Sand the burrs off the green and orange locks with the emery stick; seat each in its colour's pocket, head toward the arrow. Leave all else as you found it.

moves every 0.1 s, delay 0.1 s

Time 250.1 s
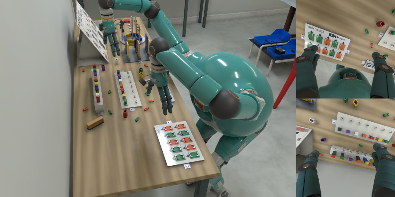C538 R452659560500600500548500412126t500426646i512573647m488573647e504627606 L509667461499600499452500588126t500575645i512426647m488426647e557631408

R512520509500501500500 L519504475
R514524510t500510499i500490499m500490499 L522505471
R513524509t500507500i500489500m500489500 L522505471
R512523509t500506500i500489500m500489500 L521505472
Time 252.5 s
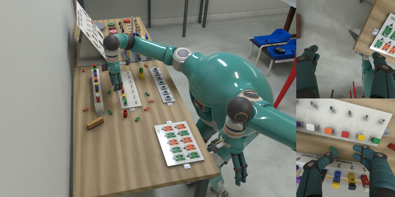C538 R458692522500600500543500410036t500473645i512525647m488525647e470665590 L563678389499600500452499588126t500575645i512426647m488426647e628655386

R494503436500501501500e493476447 L533508456e527503512
R495508438500502501500e497477448 L527505464
R496516453e499488462 L516503479
R497521472e499500480
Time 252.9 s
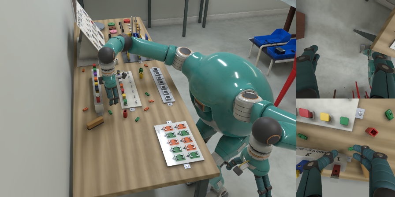C538 R455694495500600501541501409036t500473645i512525647m488525647e467656568 L575681371499600501452499588126t500575645i512426647m488426647e639656390

R498517488 L500500500499500499500
hold
R500501500
hold
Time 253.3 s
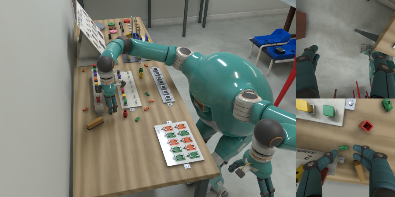C538 R454700490500600500541500409036t500473645i512525647m488525647e467656562 L576681371500600500452500588126t500575645i512426647m488426647e640656391

hold
R500502501500501500500
R500504503
R500505504499502500500
R499505503499502500500
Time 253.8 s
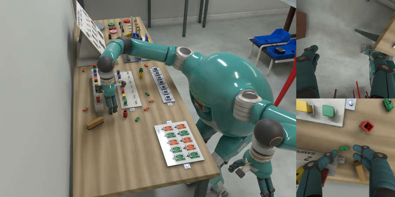C538 R454701491500600500540500408036t500473645i512525647m488525647e466657563 L576681371500600500452500588126t500575645i512426647m488426647e640656391

R499504502
R500505501
R500506500
R500506500
